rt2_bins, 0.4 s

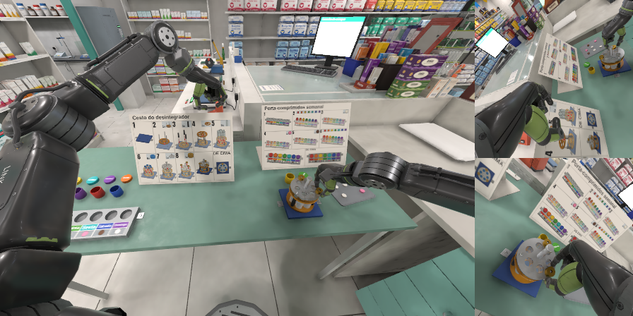R 496 -200 114, 0 0 -100, 97 26 0, 14, tips 15 26 124, 16 65 126, 7 45 69, -10 41 63, -22 40 56. L 603 200 321, 0 0 -100, -64 77 0, 16, tips 17 -25 107, 17 -69 108, 7 -44 74, -10 -41 66, -21 -39 60. Base. Camera 107 16 551, 74 14 -65, 19 -98 0

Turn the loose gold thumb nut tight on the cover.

0 128 128 128 128 128 128 241 115 134 128 139 122 128 128 128 128 128 128 128 128 128 128 128 128 128 128 128 128 211 128 128 128 128 128 128 128 128 128 128 128 128 128 128 128 128 128 128
